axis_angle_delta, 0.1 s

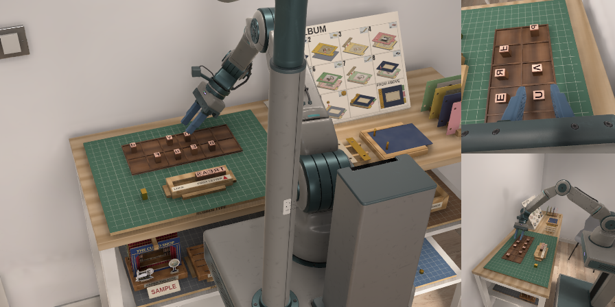R 669 110 887, -1 67 -75, 100 1 -1, 38. Base. Camera -822 492 1932, 76 -26 -60, -33 -94 -1

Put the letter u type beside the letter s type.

position: 0.0 0.0 -1.0; rotation: -0.98 0.09 -0.15 0.1
base: 0.0 0.0 0.0
